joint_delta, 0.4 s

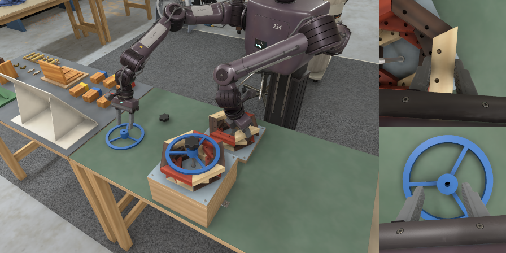R joints 99 27 -126 49 -49 23 -75, 721 -288 67, 31 11 -94, 31 -95 0, 55. L joints 117 14 -131 90 -73 45 139, 437 135 102, -39 11 -91, 26 97 1, 32. Torso joints 710. Base. Camera 1103 593 822, -49 -58 -65, -73 68 -5

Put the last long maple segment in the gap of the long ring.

R484483499455508509506500 L499502501501501498503468
